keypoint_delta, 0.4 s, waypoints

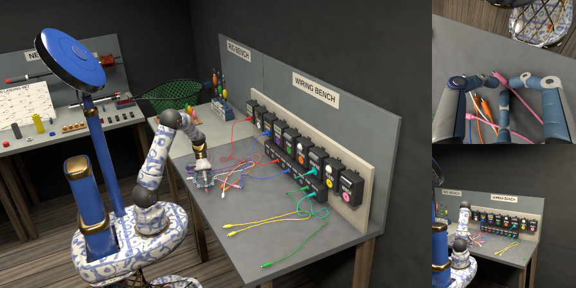R -160 1097 1522, 8 85 -52, -14 52 84, 20, tips 0 -18 133, 16 9 133, -15 9 133. Base. Camera 1930, -5 49 87, 99 10 0

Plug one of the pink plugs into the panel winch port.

R500509500499503504500498497t500500500i500500500m500500500
